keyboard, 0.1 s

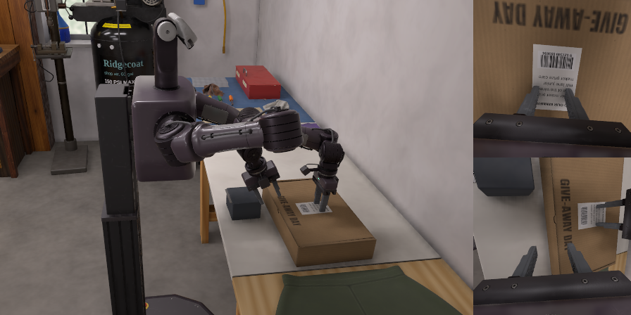R 139 732 1227, 38 91 19, 89 -41 18, 52. L 333 809 1312, -6 100 -1, -20 0 98, 44. Base. Camera 902, 2 43 90, 100 -4 0

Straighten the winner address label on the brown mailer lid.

-
